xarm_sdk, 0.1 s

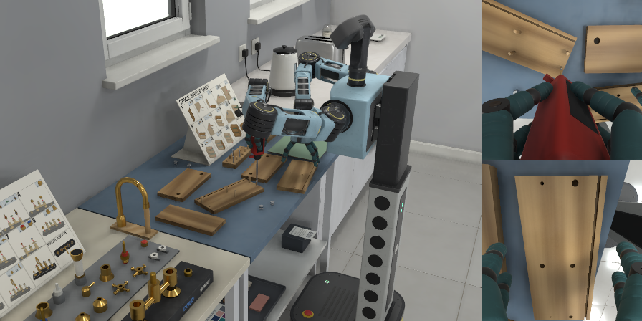R 252 -11 887, 0 0 -100, -99 -14 0, 112, tips 19 -66 131, 19 66 131, -19 66 131, -19 -66 131. L 353 184 1008, 1 0 -100, 2 -100 0, 16, tips 20 16 129, 19 -16 130, -19 -17 130, -19 19 130. Base. Camera -466 1940 1869, 41 -81 -43, -89 -45 0
right.set_servo_cartesian([252.2, -10.9, 887.0, 180.0, 0.1, -81.8])
right.set_gripper_position(850)
right.move_thumb(18.7, -66.1, 131.4)
right.move_index(18.6, 65.7, 131.4)
right.move_middle(-18.6, 66.2, 131.3)
right.move_ring(-18.6, -66.2, 131.0)
left.set_servo_cartesian([353.1, 183.5, 1008.4, 179.8, -0.4, 1.0])
left.set_gripper_position(121)
left.move_thumb(20.2, 15.7, 128.8)
left.move_index(18.6, -16.4, 129.7)
left.move_middle(-18.6, -17.2, 129.9)
left.move_ring(-18.6, 19.1, 130.4)
base.move(0.0, 0.0, 0.0)

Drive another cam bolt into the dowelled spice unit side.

right.set_servo_cartesian([253.2, -10.6, 886.7, 179.9, 0.0, -81.8])
right.move_index(18.6, 65.6, 131.5)
right.move_middle(-18.6, 65.4, 131.4)
right.move_ring(-18.6, -66.3, 130.9)
left.set_servo_cartesian([354.0, 184.9, 1013.7, 179.6, -0.2, 0.1])
left.set_gripper_position(7)
left.move_thumb(18.7, -8.3, 115.7)
left.move_index(18.6, 22.1, 104.0)
left.move_middle(-18.6, 22.2, 104.2)
left.move_ring(-18.6, -22.0, 104.3)
base.move(-0.1, -0.1, 0.0)
